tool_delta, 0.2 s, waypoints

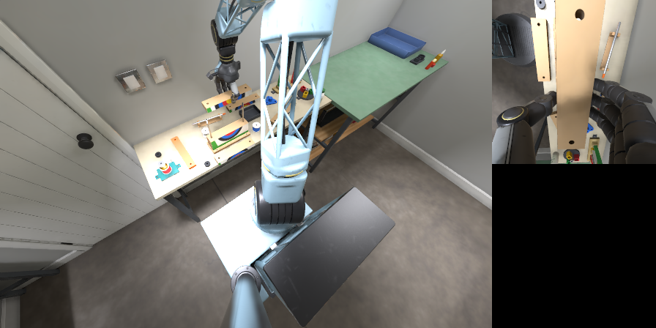R -85 562 733, -2 100 4, -54 -4 84, 54, tips 0 -39 175, 30 38 178, 0 38 178, -30 38 178. Base. Camera 864, 0 87 50, 100 0 0

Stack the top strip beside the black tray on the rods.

R527477498501501498485t500527492i500485497m500485497r500485497 B500500500
